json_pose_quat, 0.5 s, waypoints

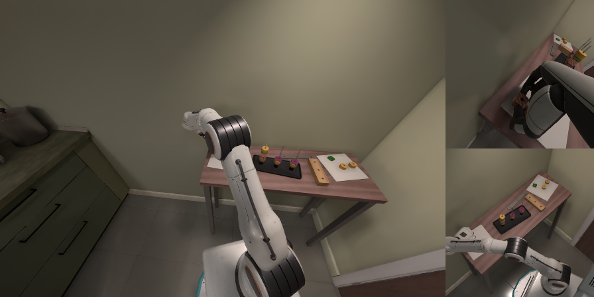R 726 18 21, 17 -2 -98, -12 -99 0, 13, tips 24 43 154, 24 92 156, 9 62 94, -14 58 84, -30 58 76. Base. Camera 24 140 682, 71 -15 -69, -21 -98 0
{"arm": {"position": [0.726, 0.018, 0.021], "rotation": [0.004, 0.994, -0.062, 0.088], "gripper": 0.013, "thumb": [0.024, 0.043, 0.154], "index": [0.024, 0.092, 0.156], "middle": [0.009, 0.062, 0.094], "ring": [-0.014, 0.058, 0.084], "little": [-0.030, 0.058, 0.076]}, "base": [0.000, 0.000, 0.000]}

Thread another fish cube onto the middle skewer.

{"arm": {"position": [0.680, -0.047, 0.082], "rotation": [-0.009, 0.992, 0.088, 0.087], "gripper": 0.000, "thumb": [0.025, 0.047, 0.153], "index": [0.025, 0.087, 0.154], "middle": [0.009, 0.064, 0.089], "ring": [-0.015, 0.060, 0.080], "little": [-0.030, 0.059, 0.073]}}
